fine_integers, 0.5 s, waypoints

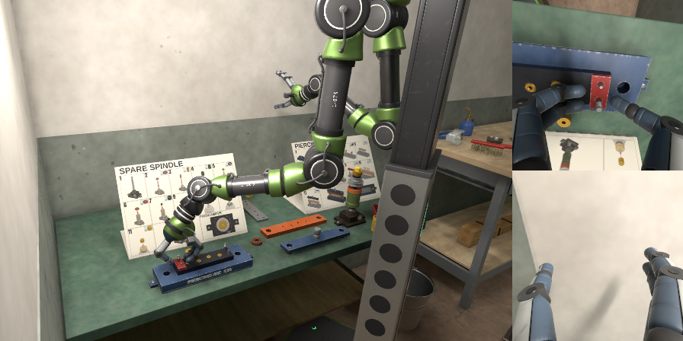R 512 -353 1236, 95 -30 5, -5 2 100, 126, tips 0 -75 146, 12 73 146, -12 74 146. L 418 418 829, 1 2 -100, 49 87 3, 32, tips 0 25 129, 12 -24 131, -12 -24 131. Base. Camera -212 1093 1489, 46 -81 -37, -86 -51 4
51215,-35293,123585,12945,9525,9969,12610,0,-7548,14573,1151,7348,14637,-1152,7387,14638,41765,41781,82906,8013,30292,432,3174,0,2502,12942,1152,-2377,13058,-1151,-2386,13087,0,0,0

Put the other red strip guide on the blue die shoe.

51316,-36697,117277,16583,9578,9253,8851,0,-5325,14597,1151,4912,14671,-1151,5064,14681,42407,41281,89521,5536,30407,-123,3192,0,2471,12915,1152,-2359,13049,-1151,-2418,13078,3,4,0
